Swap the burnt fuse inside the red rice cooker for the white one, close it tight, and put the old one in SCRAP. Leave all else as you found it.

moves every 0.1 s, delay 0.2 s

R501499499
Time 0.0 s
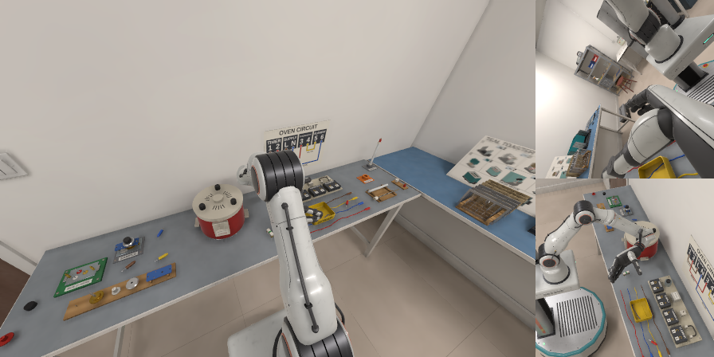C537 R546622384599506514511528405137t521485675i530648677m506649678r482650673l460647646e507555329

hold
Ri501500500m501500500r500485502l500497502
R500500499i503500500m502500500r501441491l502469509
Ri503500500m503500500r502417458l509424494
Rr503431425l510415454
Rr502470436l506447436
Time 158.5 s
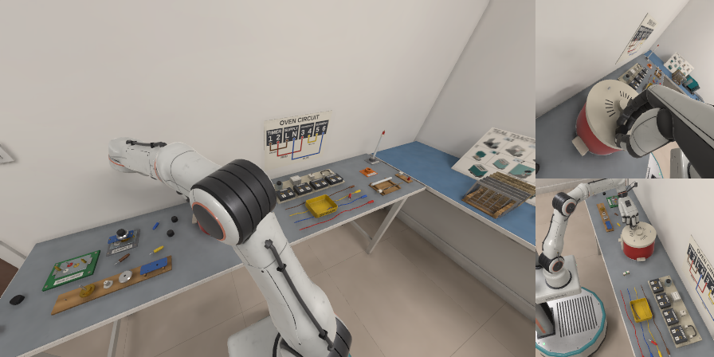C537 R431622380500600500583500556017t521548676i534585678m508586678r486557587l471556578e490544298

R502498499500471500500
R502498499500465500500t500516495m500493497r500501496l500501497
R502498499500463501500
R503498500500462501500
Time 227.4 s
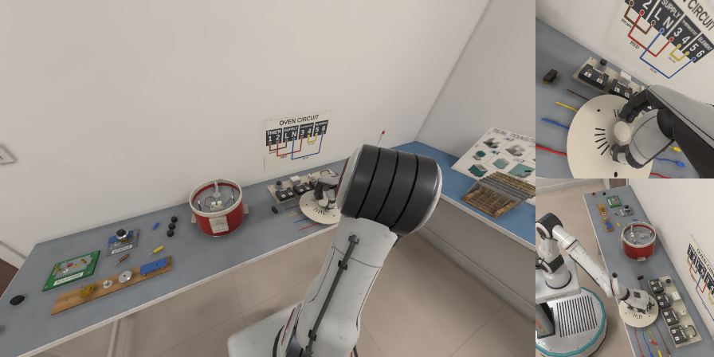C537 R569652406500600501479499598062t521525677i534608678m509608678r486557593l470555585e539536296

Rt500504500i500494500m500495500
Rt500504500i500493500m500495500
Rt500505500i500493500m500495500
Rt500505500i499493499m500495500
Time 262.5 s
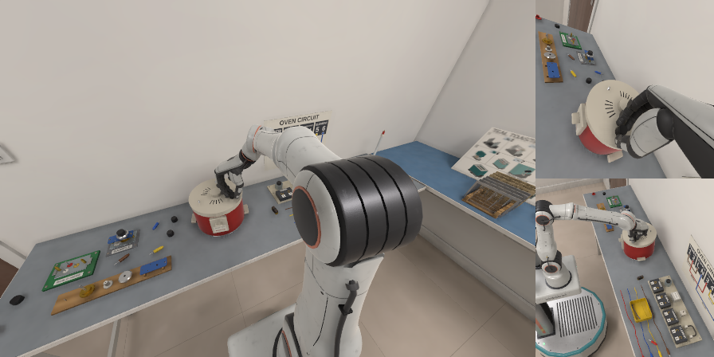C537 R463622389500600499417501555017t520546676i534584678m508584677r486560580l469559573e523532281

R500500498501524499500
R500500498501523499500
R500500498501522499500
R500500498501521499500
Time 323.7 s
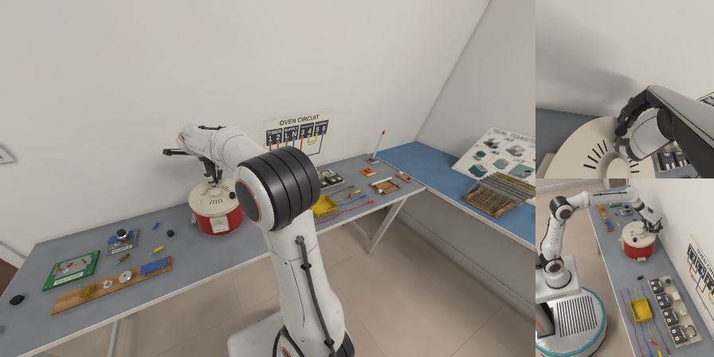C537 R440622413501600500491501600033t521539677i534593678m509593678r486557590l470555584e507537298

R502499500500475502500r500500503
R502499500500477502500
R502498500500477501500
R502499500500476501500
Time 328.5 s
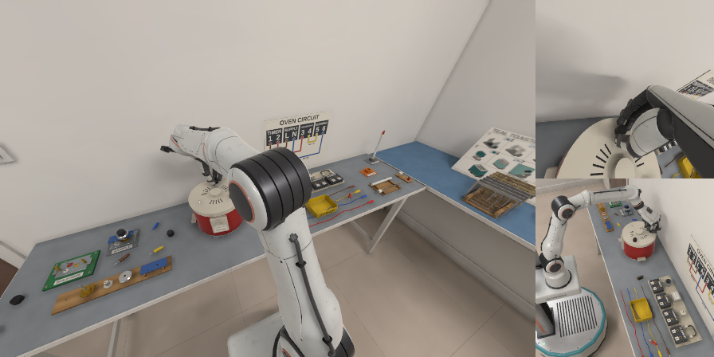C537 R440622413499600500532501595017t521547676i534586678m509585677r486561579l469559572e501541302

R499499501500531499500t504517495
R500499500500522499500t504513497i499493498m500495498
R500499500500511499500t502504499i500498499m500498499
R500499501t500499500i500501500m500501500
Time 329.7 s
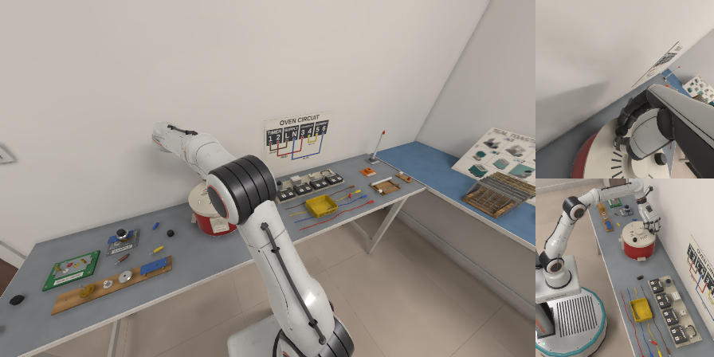C537 R440622413501600499564500577031t521540677i534593678m509592678r486560581l469559574e492547309

R502499499500462502500r500497505l501499506
R502498498501463502500
R502498499501465502500t501500500r500500503
R502498499500468502500r500501502l500500501
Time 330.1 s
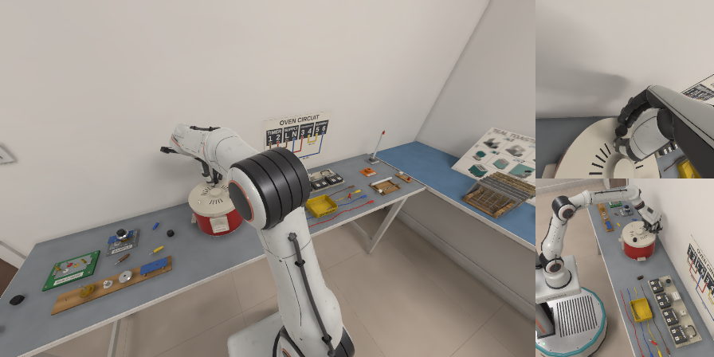C537 R440622413501600499507501600033t521539677i534593678m509593678r486555590l470556583e505538299

R502498500500473501500
R502499500500475501500r500501502
R502499500500476502500
R502498500500477502500
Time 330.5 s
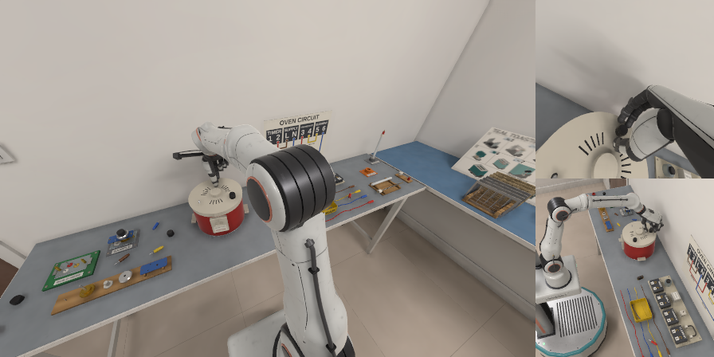C537 R440622413502600500462501592033t522539677i534593678m509593678r486556593l469556584e510537299

R502498500500477502500
R501499500499476501500
R501499500499474501500
R501498500499471502500
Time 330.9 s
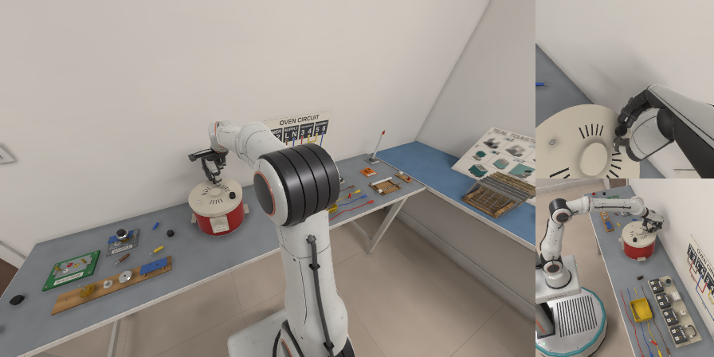C537 R440622413501600500432500574033t522539677i534593678m509593678r486557594l469556584e511538302

R501499500499469502500
R501499500499466501500
R500499500499464501500
R501499500499463501500
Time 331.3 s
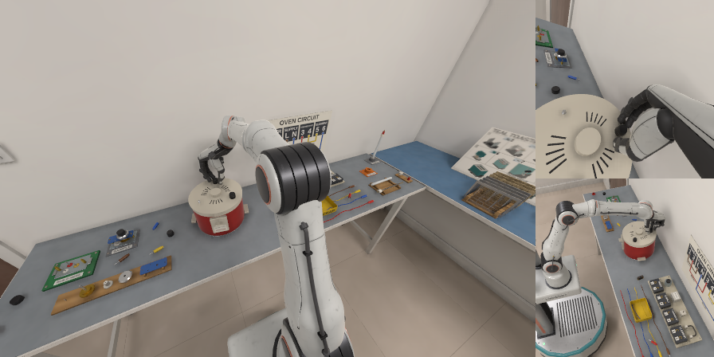C537 R440622413501600501410500543033t522539677i534593678m509593678r486557594l469556584e511541309

R501499500498462501500
R501499500498462501500t500503500i500497500m500499500
R500500500498470500500t500505500i500495500m500496500
R500500499498478500500t500505500i500495500
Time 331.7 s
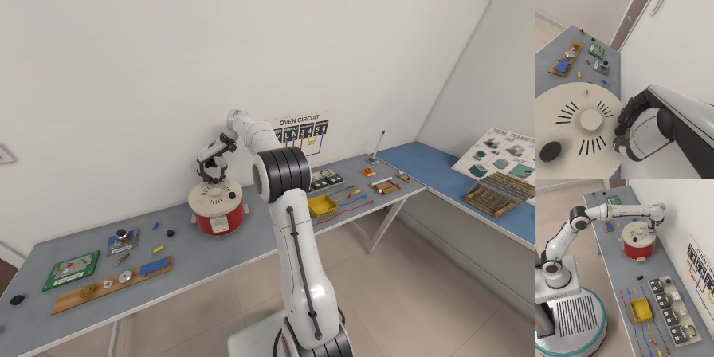C537 R440622414500600501402500483033t522539677i534593678m509593678r486557594l469556584e506555329

R500500499498487500500t500505500i500495500m500496500
R501500499t500505500i500495500m500496500
R501499499499498499500t499505500i500499500m500496501
R501499499t500499499m500496500
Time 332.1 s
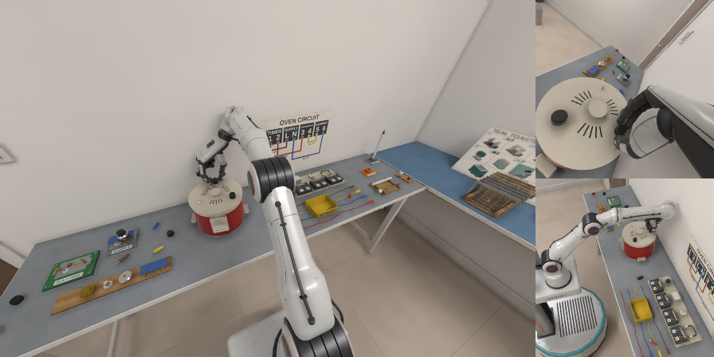C537 R440622414500600501410500456023t522544677i534588678m509589678r486557594l469556584e503563336

Rt500499499m500495500
Rt500506499i499495499m500499499
Rt501513497i499493498m500497498r499501497l501500497
Rt501516496i499492498m500496497r500500496l501501496
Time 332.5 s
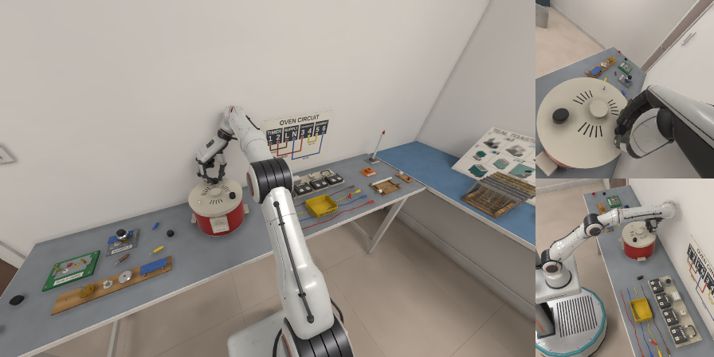C537 R440622413500600500411500455021t521544677i534588679m509585678r486557594l469556584e503565337

Rt501514497r500500496
Rt501513497m500495498r500500496l501501496
R501499499500504501500r500500496
R501500498500511500500r500501496l501501497
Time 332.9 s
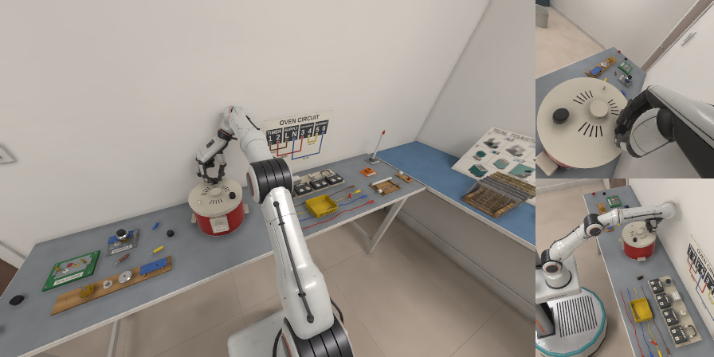C537 R440622414500600500411500455018t521547677i535586678m509585677r486557590l470557580e503565337

R501500498501520500500r500501496l500501497
R500500498501530500500t503514496m500494498r500501496l500501497
R501500498501536500500t503516495i498492497m500493497r499501496l500501497
R501500498501538500500t504518495m499492497r499501497l500501497
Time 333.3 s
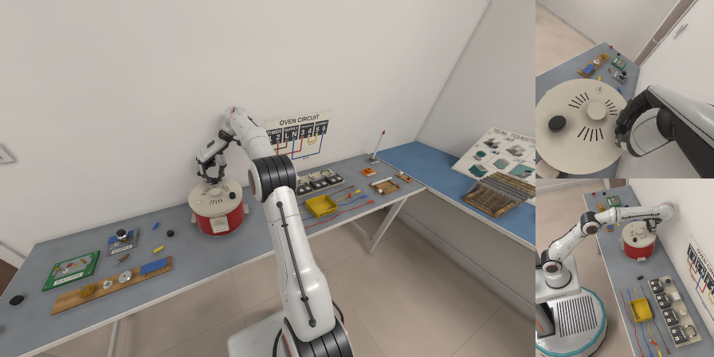C537 R440622413501600500403501475017t520547677i535586678m509586678r486558584l470558576e506555328

R500500498501538500500r499502498
R500500498502538500500r500502498
R500500498502535500500i498491498l500500499
R500500498502532500500r500502499
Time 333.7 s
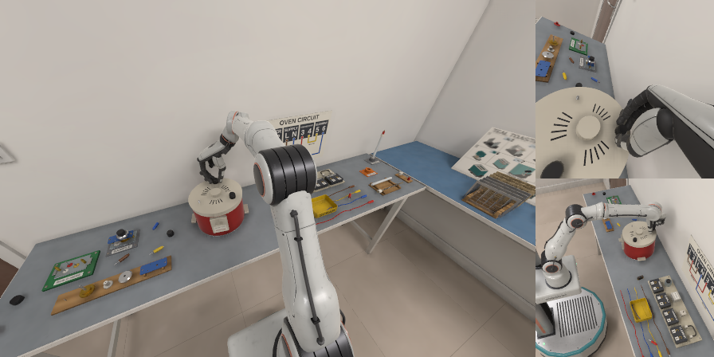C537 R440622413501600498405501531017t520547677i534586678m508585677r486559581l469559573e510543312

R500500498502529500500
R500500498502527499500
R500500498501525499500
R500500498501524499500
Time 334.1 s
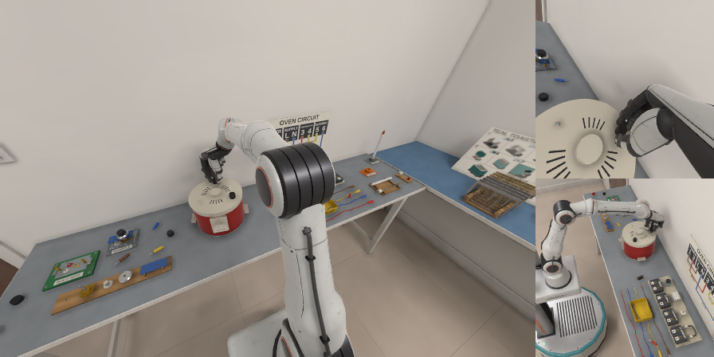C537 R440622413499600499426500567017t520547677i534586679m508585678r486561580l469559572e511539304

R500501499501523499500
R500500499501524499500
R500500499501525498500
R500500499501528498500
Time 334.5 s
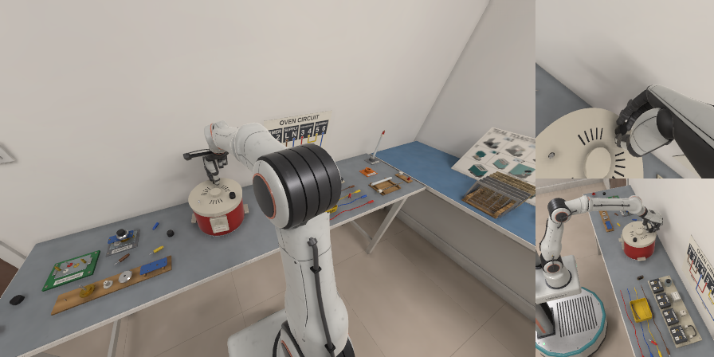C537 R440622413499600499458500591017t520547677i534586679m508585678r486561580l469559572e510537298

R500500500501531499500
R500500500500535499500
R499500500500537498500
R499500500500539498500
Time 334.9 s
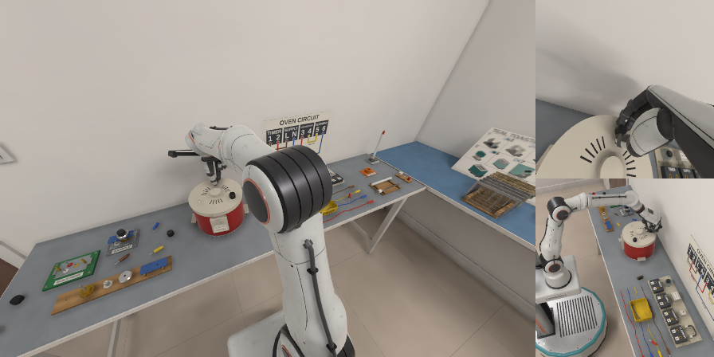C537 R440622413498600500501500600017t520547677i534586679m508585678r486561580l469559572e505538299

R500499500500539498500
R500499500500539498500t505518495m500493497
R500499500500535498500
R500499500500528499500
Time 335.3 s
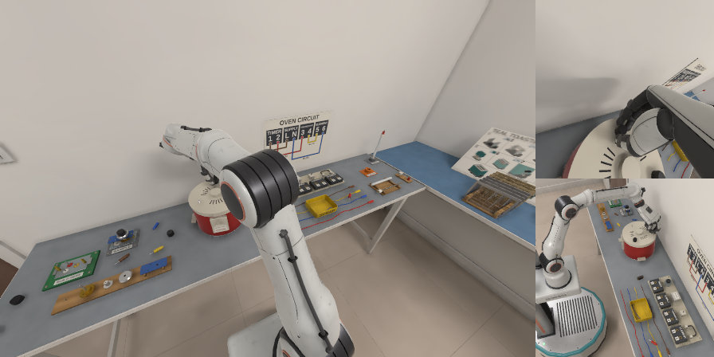C537 R440622413499600500555501583017t520547677i534585679m508585678r486561580l469559572e494546308

R500499500500519499500t503511497i499495498m500496498
Rt501502500i500499500m500499500
Rt500499500i500501500m500501500
R501499500499498500500t500498500i500501500m500501500
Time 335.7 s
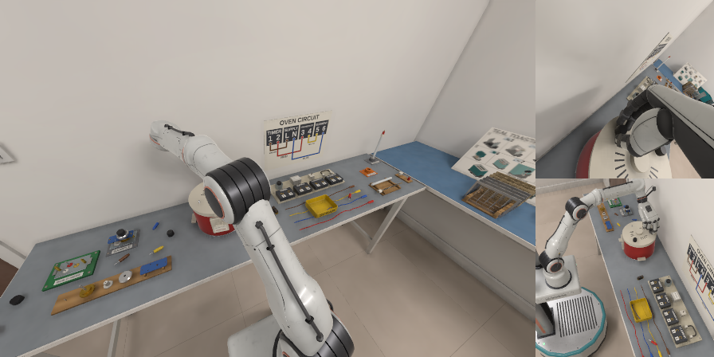C537 R439622413499600501580500560017t520547677i534586679m508585678r486561580l469559572e487552313

R501500500499495500500t500498500i500502500m500502500
R501499500500489500500t501498500i500502500m500502500
R501499500500480500500t501494500i500507500m500507500r500498503l501498503
R502498499500471501500m500507499r500496505l500498505
